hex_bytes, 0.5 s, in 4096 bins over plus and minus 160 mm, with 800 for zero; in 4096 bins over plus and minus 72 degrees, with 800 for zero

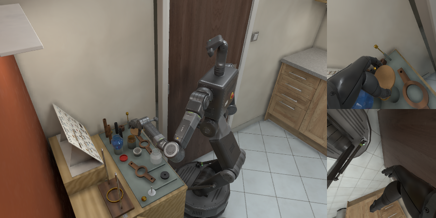R 362 1338 1554, 90 42 -9, -32 80 51, 96, tips 15 -12 123, 21 106 124, 4 106 125, -13 107 122, -28 104 102. L -190 1137 1287, -15 98 14, 50 20 -84, 75, tips 15 -3 125, 24 -94 126, 6 -93 125, -10 -42 56, -22 -42 51. Base. Camera 2055, 0 59 80, 100 0 0

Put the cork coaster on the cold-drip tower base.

8008008008008008000008008008008008008008008008008008008008008008005AECBE8007A37D25B65E9813807801800800800800800800800800800800800800800800800
